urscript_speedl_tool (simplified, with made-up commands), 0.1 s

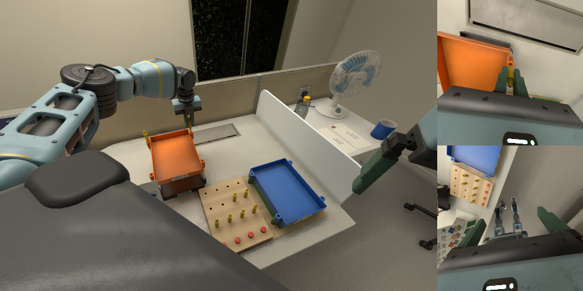R 251 204 101, 0 100 0, 84 0 -54, 110. L -130 458 615, -1 100 1, 94 1 35, 13. Base. Head 32 44. Camera 658, 0 69 72, 100 0 0

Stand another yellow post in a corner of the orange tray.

right: speedl(in_tool([0.000, 0.000, 0.000, 0.00, 0.00, 0.00]), a=5)
right: rq_move(0)
left: speedl(in_tool([-0.003, -0.002, 0.083, 0.00, 0.00, 0.00]), a=5)
left: rq_move(255)
set_base([0.000, 0.000, 0.00])
set_head([0.00, 0.00])
